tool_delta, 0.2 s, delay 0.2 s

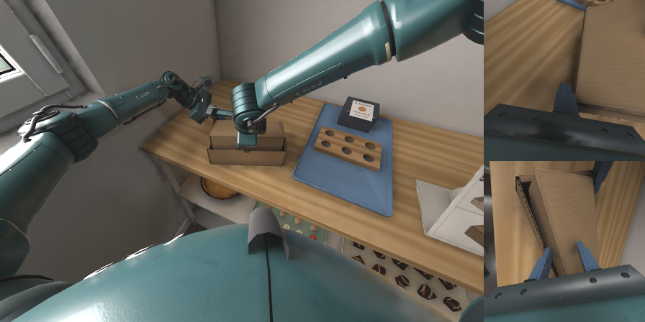R 16 362 398, 2 86 52, 4 -52 86, 47. L -73 410 544, 70 71 12, -3 19 -98, 0. Base. Head 6 50. Camera 1311, 0 77 64, 100 0 0

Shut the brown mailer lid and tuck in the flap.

R500501502500499501497 L499502501500500500500 B500500500
